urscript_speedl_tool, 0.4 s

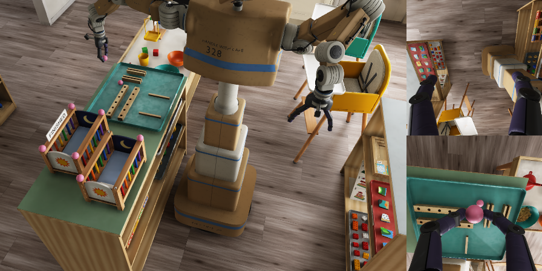R -514 1227 1614, -1 100 0, 19 0 98, 25, tips 0 -21 145, 0 21 146. L 437 953 889, 0 100 0, -96 0 27, 126, tips 0 75 146, 0 -74 147. Base. Camera 1439, 3 76 65, 100 -4 0

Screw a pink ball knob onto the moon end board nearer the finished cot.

speedl(in_tool([0.001, -0.009, -0.001, -0.01, 0.00, 0.00]), a=5) # right
rq_move(235) # right
set_thumb([0.000, 0.000, 0.000]) # right
set_index([0.000, 0.000, 0.000]) # right
speedl(in_tool([0.011, 0.000, 0.003, 0.00, 0.00, 0.00]), a=5) # left
rq_move(0) # left
set_thumb([0.000, 0.000, 0.000]) # left
set_index([0.000, 0.000, 0.000]) # left
set_base([0.000, 0.000, 0.000])
